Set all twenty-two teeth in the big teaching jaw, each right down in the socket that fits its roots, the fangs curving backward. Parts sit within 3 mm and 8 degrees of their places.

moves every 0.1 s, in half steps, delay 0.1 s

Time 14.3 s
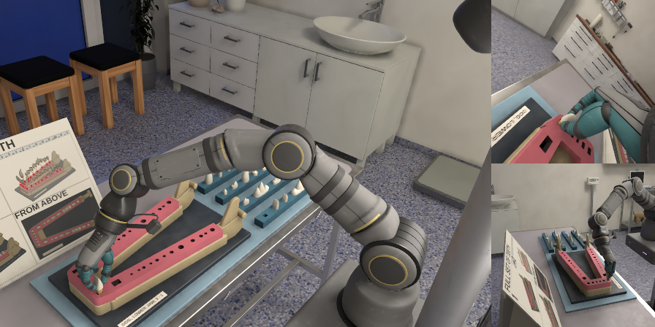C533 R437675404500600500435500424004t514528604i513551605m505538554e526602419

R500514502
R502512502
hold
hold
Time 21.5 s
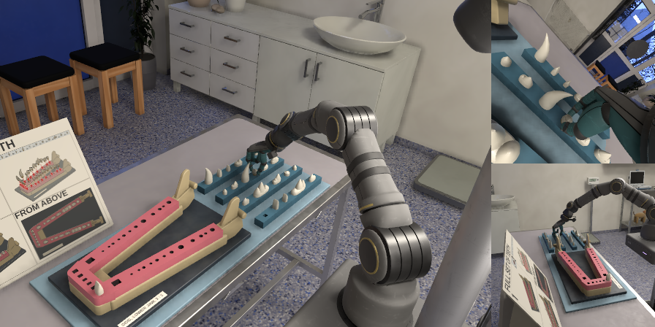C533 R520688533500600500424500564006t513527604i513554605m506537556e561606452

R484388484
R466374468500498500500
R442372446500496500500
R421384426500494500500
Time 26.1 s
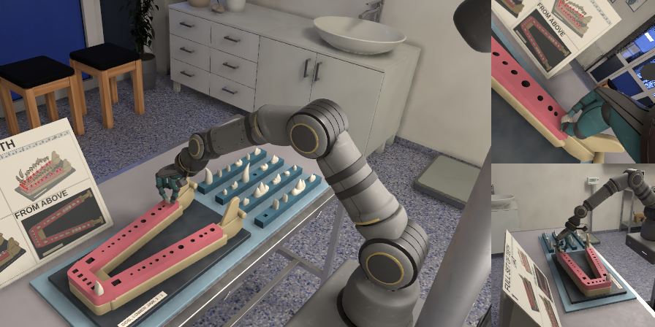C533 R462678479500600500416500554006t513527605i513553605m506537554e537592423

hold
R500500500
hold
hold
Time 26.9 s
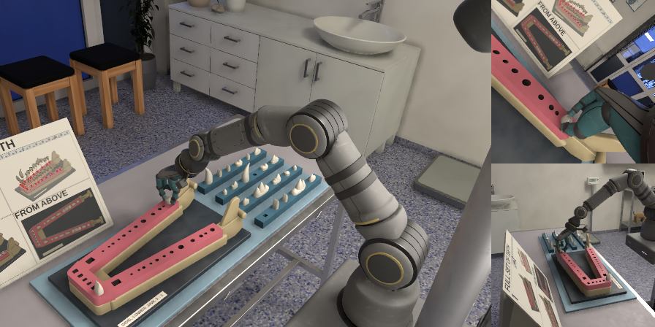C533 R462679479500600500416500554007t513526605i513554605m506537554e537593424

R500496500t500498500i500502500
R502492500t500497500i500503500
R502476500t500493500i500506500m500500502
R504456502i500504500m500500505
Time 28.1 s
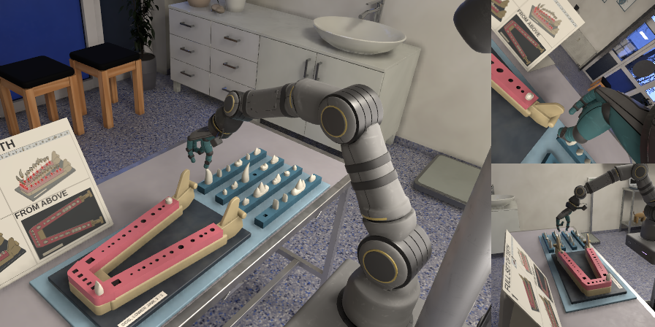C533 R483657494499600500418499557018t512518605i513560605m506537562e550584422

R640526595500506500500
R640536595500506500500
R637544593500506500500
R637550593500506498500
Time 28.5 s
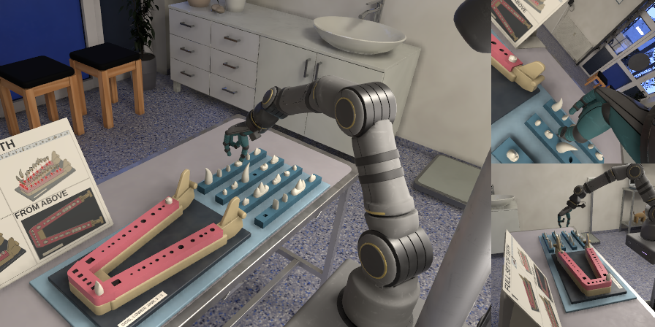C533 R506662509499600500419499559017t513519605i513560605m506537562e558584429

R635554593500506498500
R633560590500506500500
R626566586500506500500
R618568579
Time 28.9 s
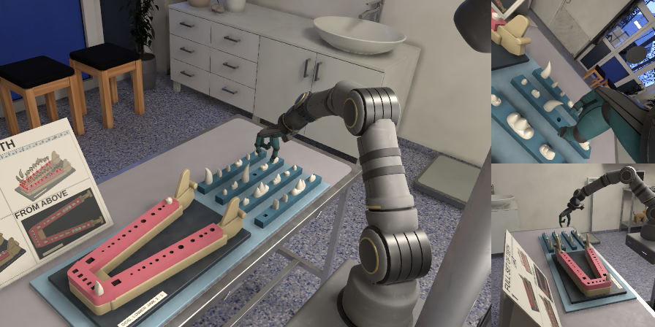C533 R529671525500600499421500562017t513519605i513560605m506537562e565590440

R594564562500504500500
R567554545502504500500
R537534524
hold
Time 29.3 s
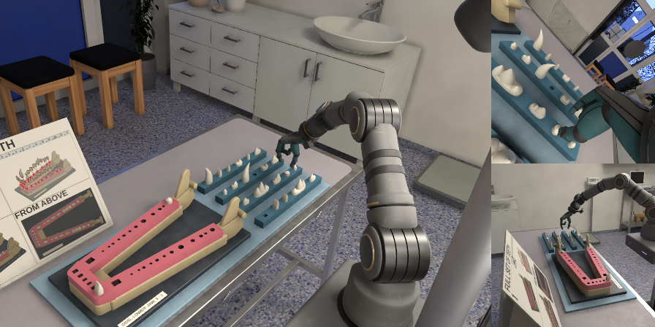C533 R544681535499600499423500563017t513519605i513560605m506537562e571600449

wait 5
R498500500
hold
hold
R498516498
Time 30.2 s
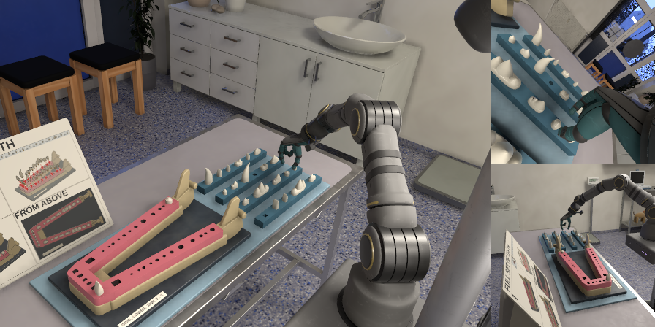C533 R545682535500600500423500564017t513519605i513560605m506537562e572601451

R498532496
R500542496
R500538498t500505500i500497500
R500528498t500507500i500495500
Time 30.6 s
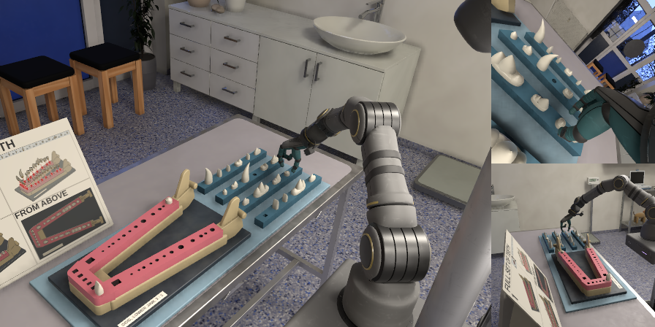C533 R545686535500600500423500564017t513519605i513560605m506537562e572603452

R500518500i500495500
Rt500507500i500494500
Rt500506500i500494500
Rt500502500i500496500
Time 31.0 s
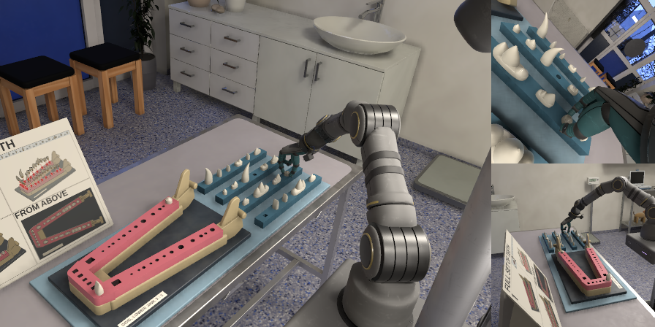C533 R545690535500600500423500564008t513526605i513555606m506537562e573605453

Rt500505498i500495498
Rt501508497i501492497m500500497
hold
Rt501510498i502491498
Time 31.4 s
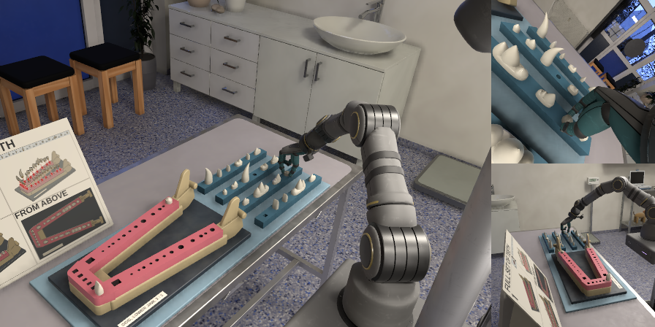C533 R545690535500600500423500564006t513527605i513554606m506537562e573605453

Rt500509498m500500497
hold
hold
R498482500m500500497
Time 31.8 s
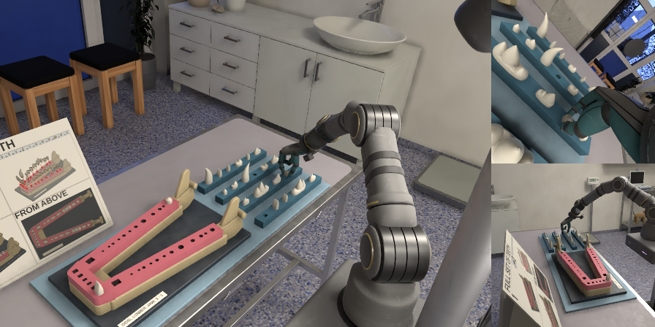C533 R545690535500600500423500564005t513528605i513554606m506537558e573605453

R496462500
R484434498t501507498
R467418496500502498500t501505498i500494498
R432414484500504498500m500500501
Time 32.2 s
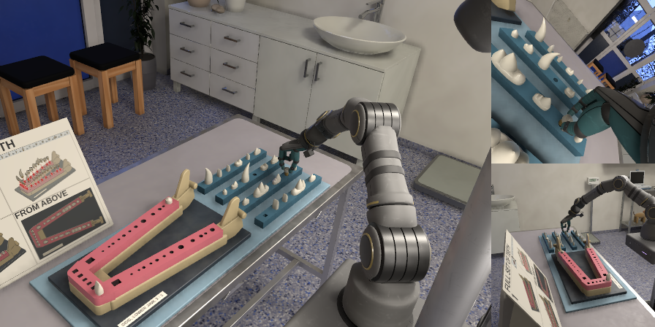C533 R544685535500600500423500564005t512528605i514554606m506537555e572602451

R400416471500506500500i500493498m500500502
R380422451500506500500
R374430432498506500500
R381438413498506500500
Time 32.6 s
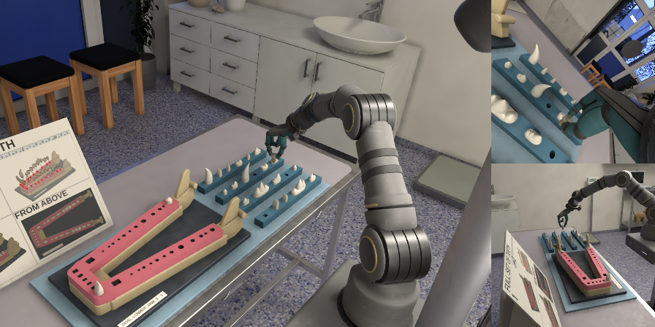C533 R530671531500600500425500566006t513527605i513553606m506537556e565595445

R390446398500506500500t500507499
R402454382500506500500i501492498
R411460371t500508498m500500499
R424470362498504500500t501509498i502491498
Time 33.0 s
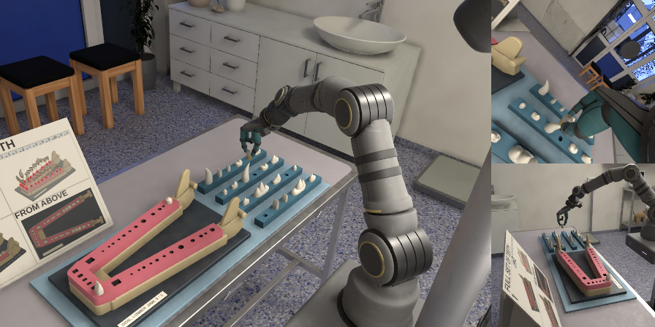C533 R511662515500600500427500568006t513527605i513553606m506537557e559586432

R433478357498504500500i501491498m500500498
R443486351498506500500
R448494347
R456508346500504498500
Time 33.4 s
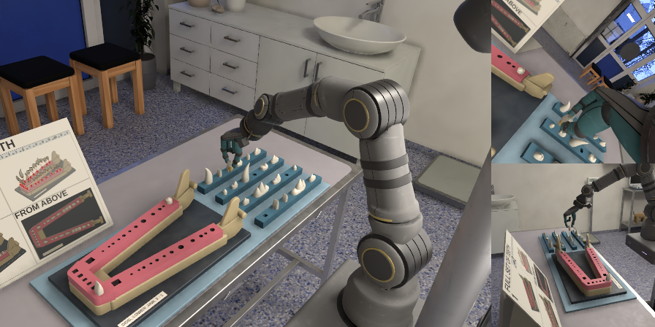C533 R499658492500600500429500571005t513527605i513553606m506537555e559578416

R463520347500504498500
R470540358
R476558376498504500500
R486566413
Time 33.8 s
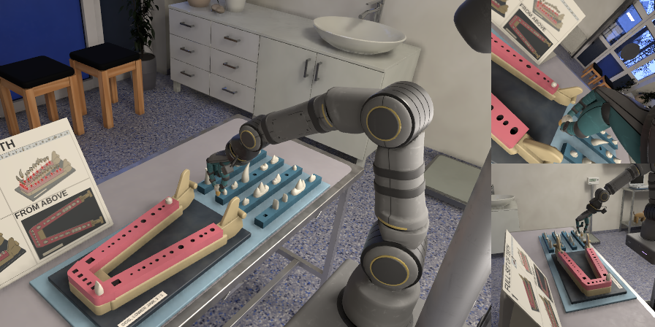C533 R493660467501600501431500572005t513527605i513553606m506537555e563575405

R492562447
R497542476
hold
hold
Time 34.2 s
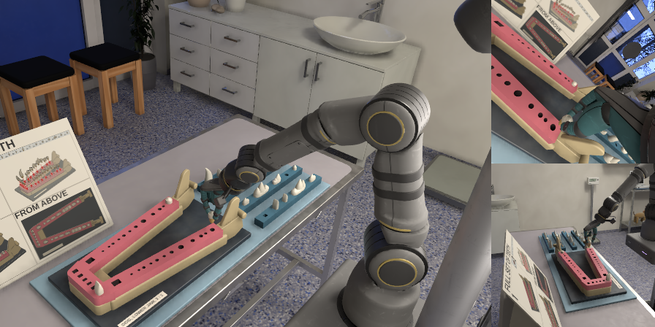C533 R491670455501600500432501573005t513527605i513553606m506537555e561575403

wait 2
R500500502
hold
R500500504
hold
R500500504
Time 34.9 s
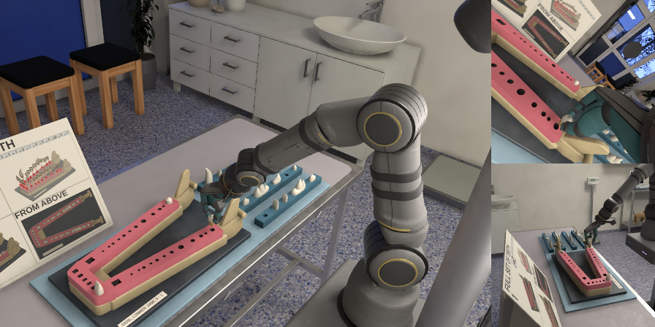C533 R491671455501600500432501573005t513527605i513553606m506537555e560575403

hold
hold
R500502502
R502504500500500502500
R506508497
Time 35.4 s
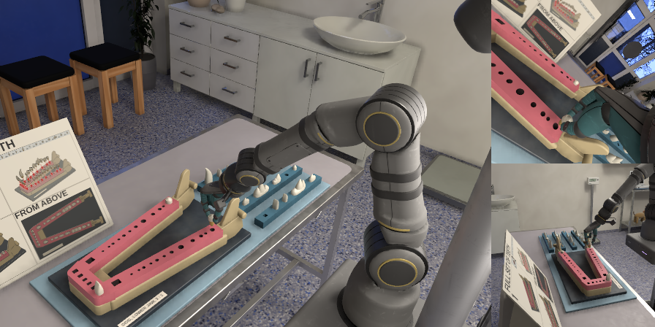C533 R491671455501600500432501573005t513527605i513553606m506537555e560575403

R506510497
R504512500
R502514500
R500516502
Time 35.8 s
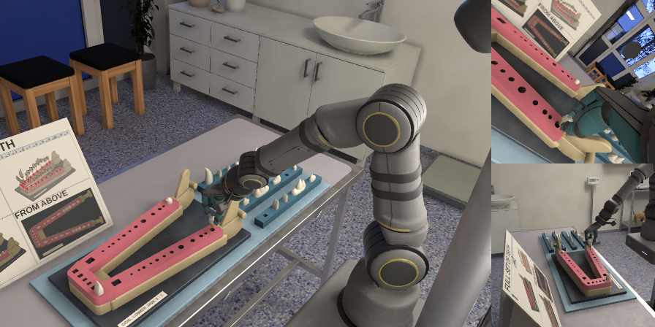C533 R491673455500600500432500573005t513527605i513553606m506537555e560575403

R500516500
R500516502t500509497
R500514502
R500514502
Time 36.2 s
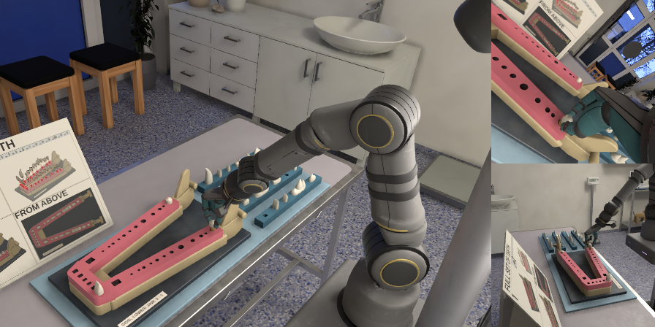C533 R492676455500600500432500573005t513527605i513553606m506537555e558576402

R500514502
R500514502
R500512500
R500508502502500500500
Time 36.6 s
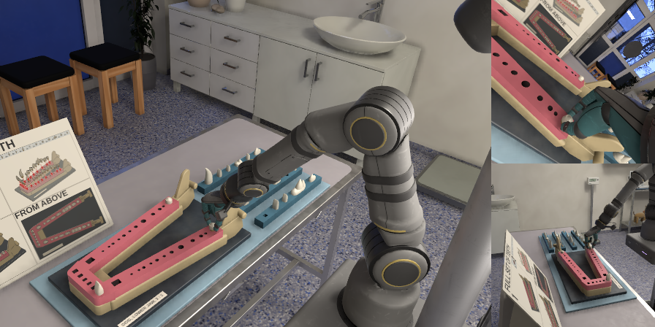C533 R492678455500600500432500573005t513527605i513553606m506537555e555576402

hold
hold
hold
hold
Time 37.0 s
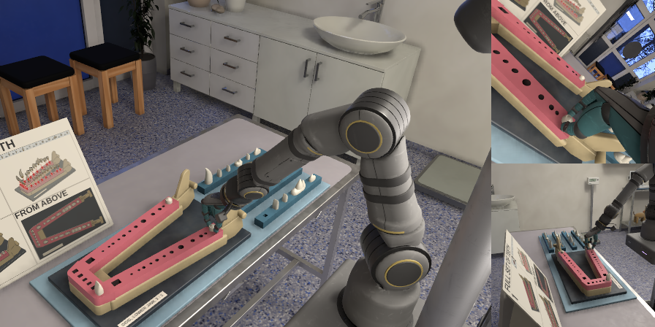C533 R491679455500600501432499573005t513527605i513553606m506537555e554577401

Rt499507499i501492498
R500500502t500503499i501497499
R500498502t500499500i500501500
hold
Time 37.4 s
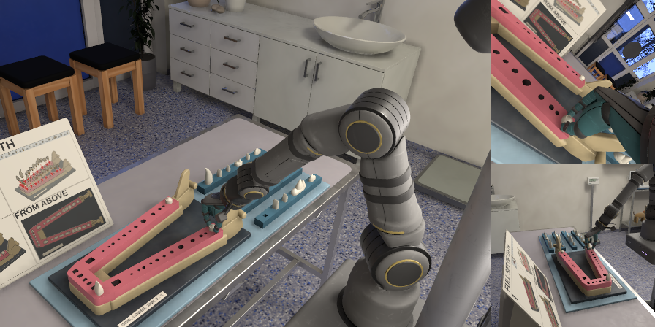C533 R491679455500600501432499573006t512527605i513553606m506537555e554577401

Rt500498500i499502500
R500494500t500498500i500502500
R500480500t500495500i500505500m500500501
R500460502t500493499i500506499m500499503
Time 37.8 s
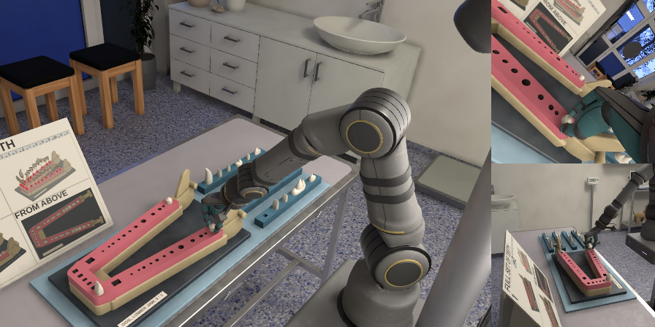C533 R492678455500600501432499573010t512524605i512556606m506537555e555576401

R499436512i500504499m500498504
R499420526498498500500t500500499i500499500m499500505
R496422557498496500500i500498500m499501505
R494434587498494500500t500502500
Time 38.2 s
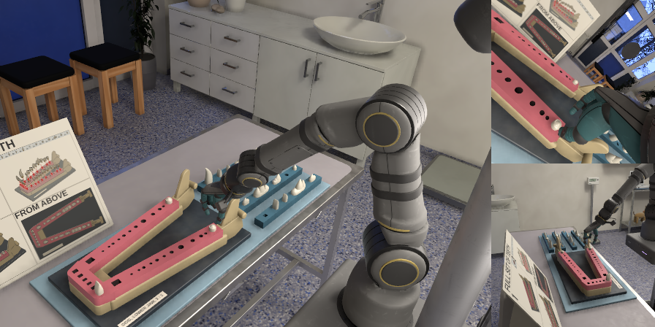C533 R491670456500600501432499573016t512519604i513560605m506536559e561575403

R494460611500492500500m500500502
R498484625500492500500i500499500
R503510631500492500500
R509526630500492500500
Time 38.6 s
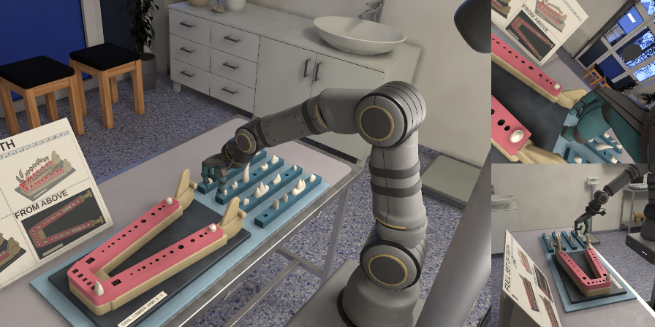C533 R491662472500600500429500571014t513521604i513558605m505536562e560576408

R516544625500490502500
R523556618500490502500
R528568608500492502500
R531576593500492500500
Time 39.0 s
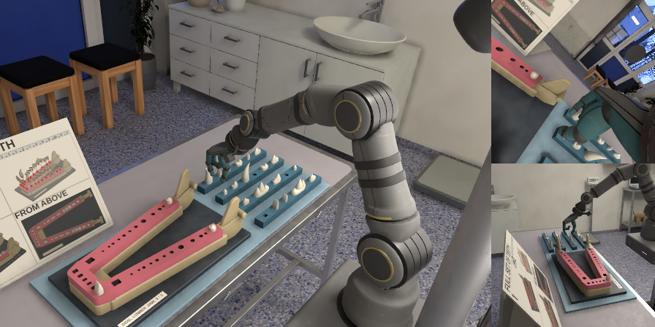C533 R493668493500600499426501567014t513521604i513558605m505536562e555582423

R526574568
R519566542502496502500
R510542521502498502500
R505522509
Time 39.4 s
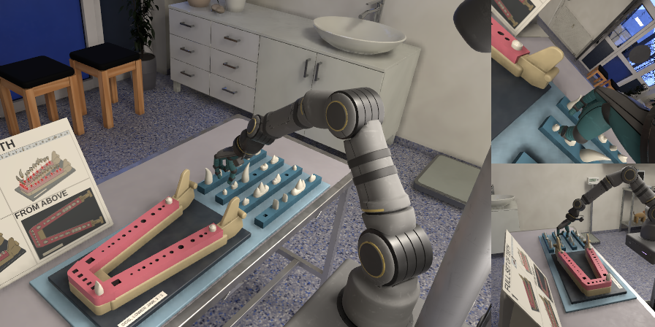C533 R497679505500600499423501564014t513521604i513558605m505536562e556590436

hold
hold
hold
hold
hold
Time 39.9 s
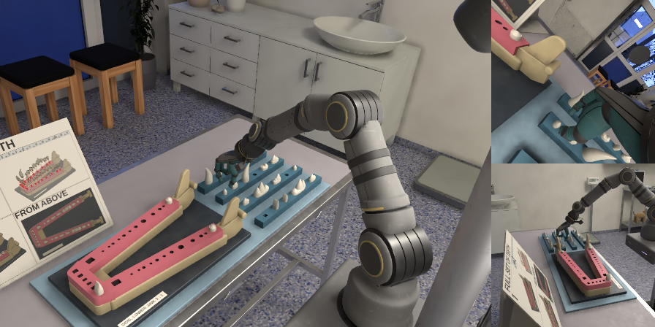C533 R498682507500600500423500564014t513521604i513558605m505536562e556592439

R500498498
hold
hold
R500500498
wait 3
R500516502
R500532502
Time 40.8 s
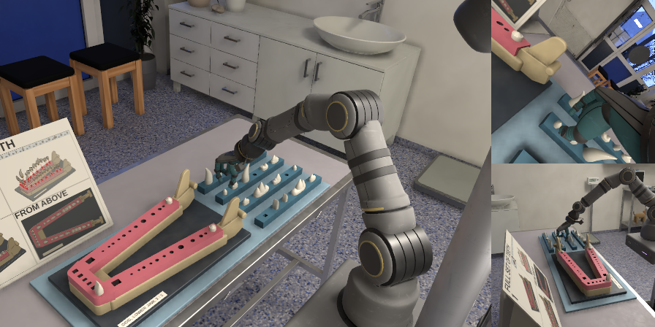C533 R498682506500600500423500564014t513521604i513558605m505536562e556592438

R500542502
R500538500t500502500i500497500
R502528502t500504500i500495500
R500518500i500494500
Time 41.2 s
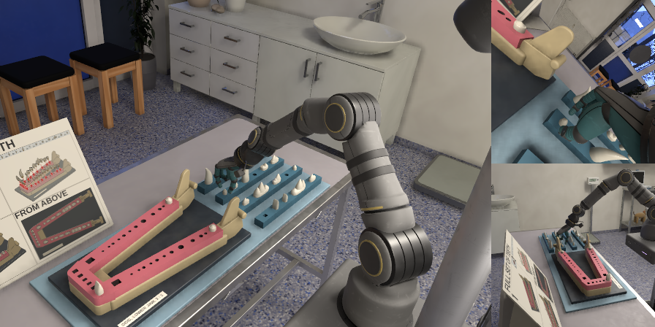C533 R498688506500600500423500564013t513521604i513557605m505536562e556594441

Rt500504500i500494500
Rt500503500i501494500
Rt500503500i501494500
Rt500503501i501493500
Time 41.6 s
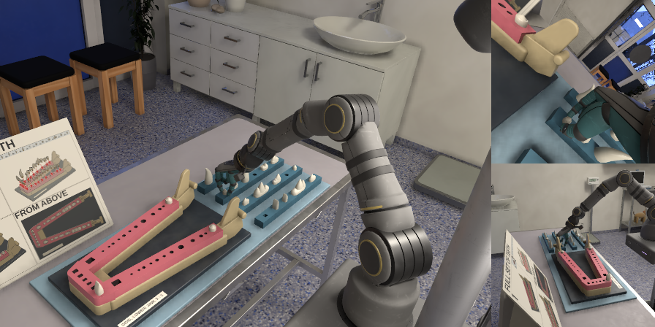C533 R497690506500600500423500564006t513526604i513551606m505536562e556595442

R502502500500500498500t500504500i500498499
Rt500502499i501495498
Rt501506497i502491496m500500498
Rm500500497
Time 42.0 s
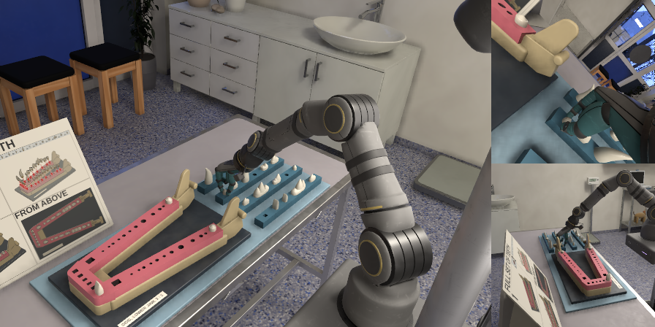C533 R498690506500600500423500564003t513527605i513550606m505536562e556595442

Ri501490497
R500502498500500500500t500506499m500500497
Rm500500497
R502502500
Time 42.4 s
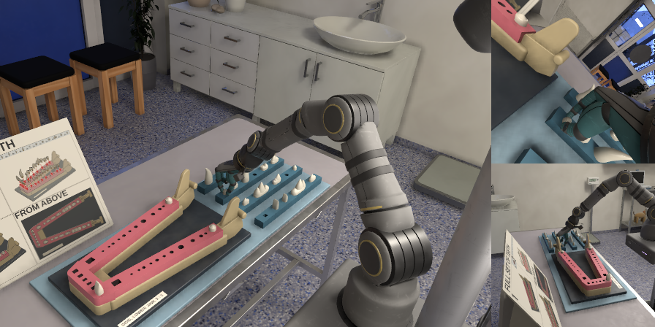C533 R497690506500600500423500564003t513527604i513548606m505536559e556595442

hold
R502490500m500500498
R502472500
R500442498
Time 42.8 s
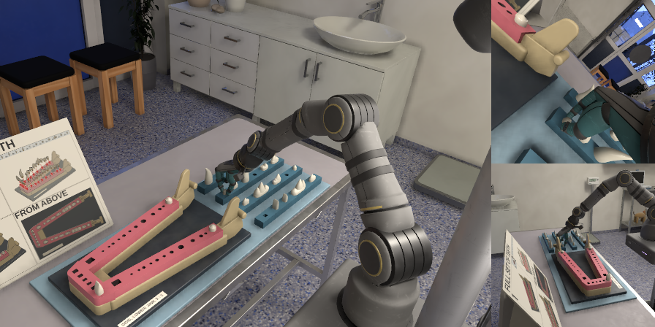C533 R498689506500600500423500564003t513527604i513548606m505537556e556595442

R495410492i501493498m500501499
R479392476t501504499i501495499
R452386447500498500500m500500501
R426400418500496500500
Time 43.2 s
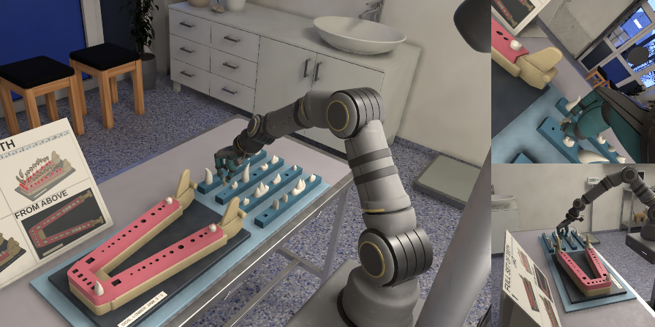C533 R496675504500600500423500564004t513526605i513548606m505537555e556590436

R408420396500494500500m500500502
R396444383498494500500
R390464378498494500500
R387480374498494500500
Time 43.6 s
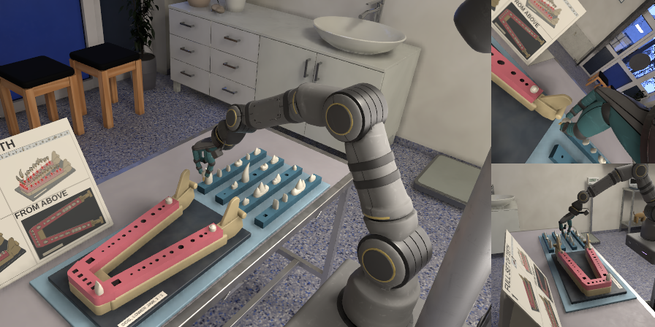C533 R481663488500600500421500562004t513526605i514548606m505537557e552583423

R387492372500494500500
R387500372500494500500
R387508372500494500500
R387514372500494500500
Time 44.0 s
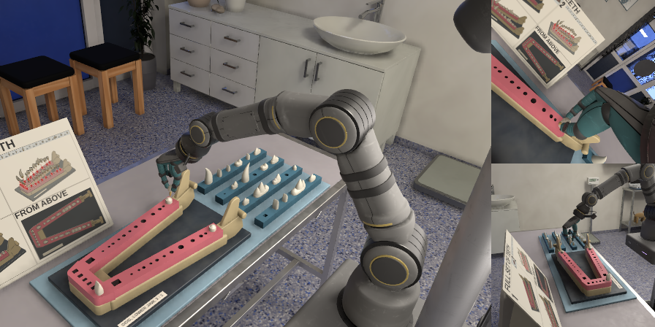C533 R462661467500600500419500559004t513526605i514548606m505537557e545583413

R389520374500494500500
R391526375500494500500
R396534381500494502500
R410538397500494502500
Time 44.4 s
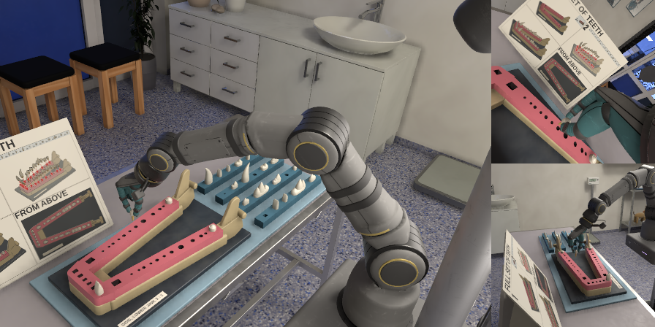C533 R443665446501600500417501556004t513526605i514548606m505537557e534588405

R433538421t500506498
R458532450t500507498i501494498
R479518476i501493498m500500499
Rt500505499i500495498
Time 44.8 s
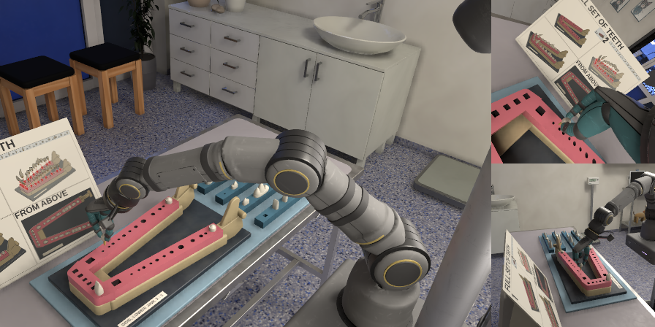C533 R432671433500600500416500554003t513527604i514548606m505537557e526596399

hold
Rm500500501
Ri501496499
hold
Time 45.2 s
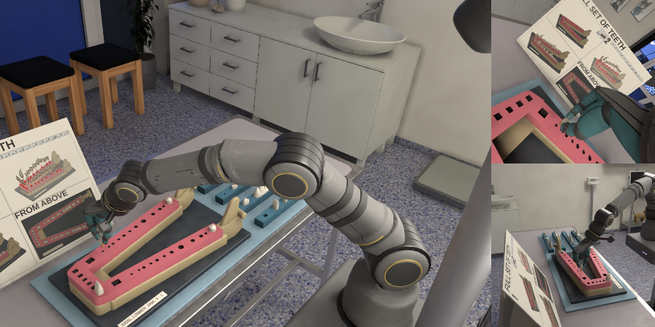C533 R431671432500600500416500554004t513526605i513548606m505537557e525597398

hold
hold
R502498504
hold
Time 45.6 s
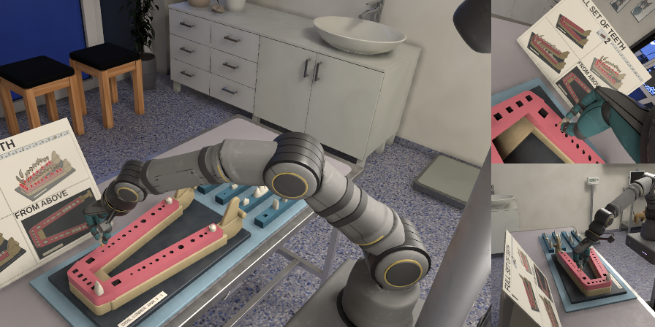C533 R431671432500600500416500554004t513527605i514548606m505537557e525597398

hold
hold
R500500502
R500504502
R500510502500498500500
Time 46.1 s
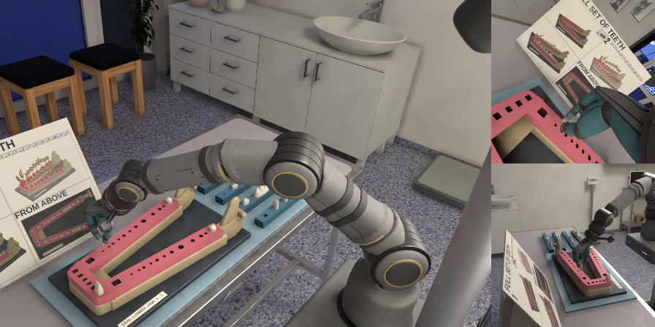C533 R432671433500600500416500554004t513527605i514548606m505537557e525596399

R502512500
R502514502
R502514502
R500514502
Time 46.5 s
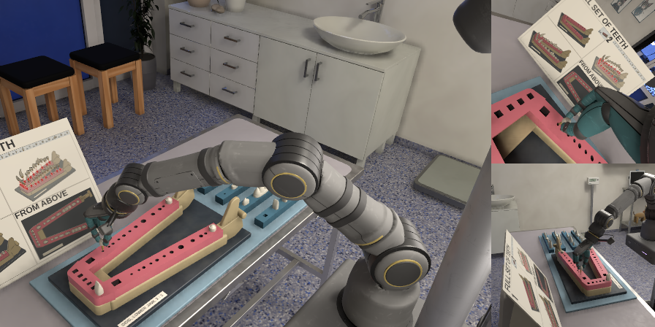C533 R432673433500600500416500554004t513527605i514548606m505537557e525597399

R500514502
R500514502
R502514502
R502514502
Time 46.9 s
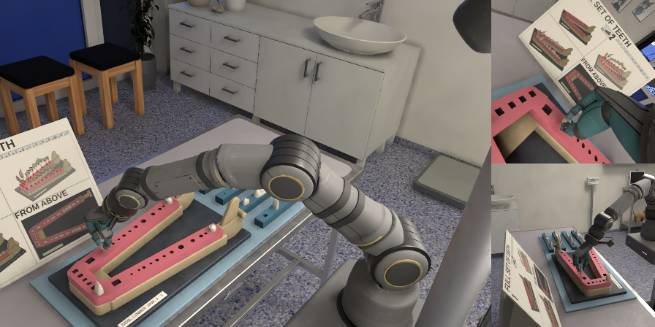C533 R432676433500600500416500554004t513527605i514548606m505537557e524598399

R502514502
R502514500
R502510500
hold
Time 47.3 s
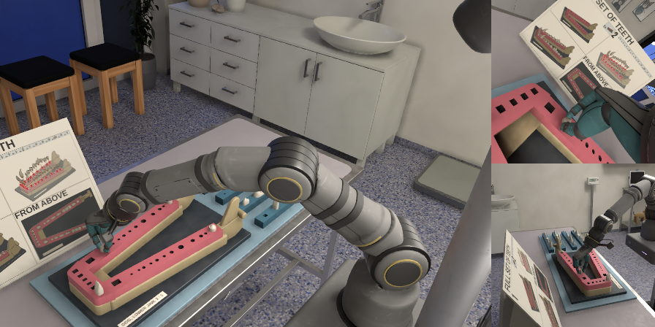C533 R432678433500600500416500554003t513527604i514549606m505537557e523599399

R502504502
Rt502504499i501493498
Rt502505499
Ri501492497m500500499
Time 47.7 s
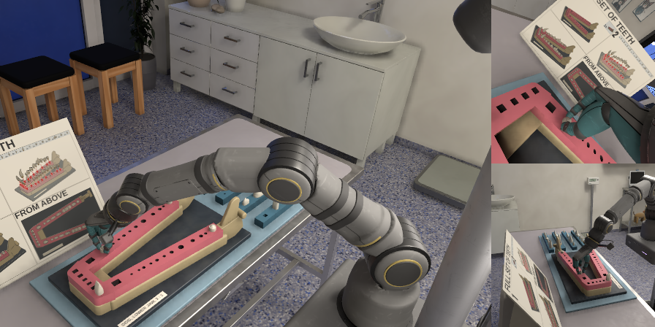C533 R432679433500600500416500554003t513527604i514549606m505537557e523599399

R502500502t500504499i500495498
Rt500501500i500499500m500499500
R502498502t499499500i500501500m500500501
Rt499498500i500501500
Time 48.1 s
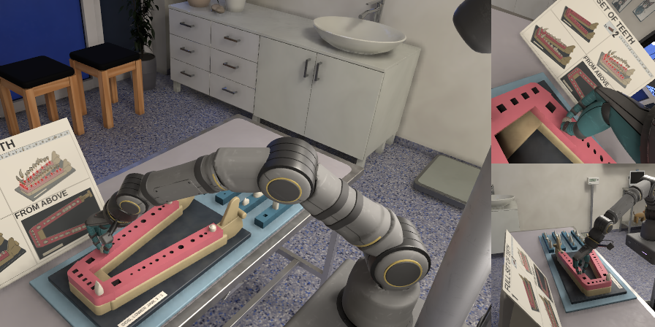C533 R432679433500600500416500554004t513527605i513550606m505537557e523599399

R500496502t500497500i500502500
Rt500497500i500503500
R500490502t500493500i500509499m500500501
R500474502t500495500m500499503
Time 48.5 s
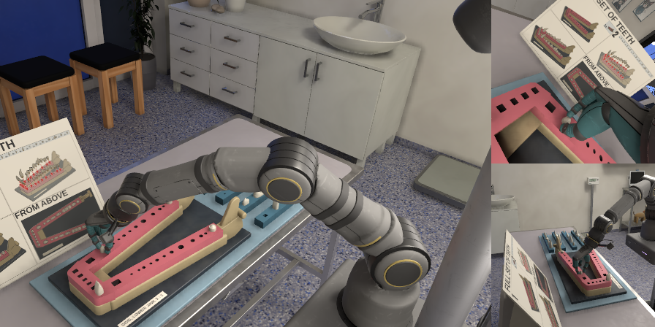C533 R432679433500600500416500554008t513524605i513552606m505537558e523599399

R503456510t500498500i499505499
R508442535500502500500i499501500m500499503
R518438568m500500502
R534444605i500499500
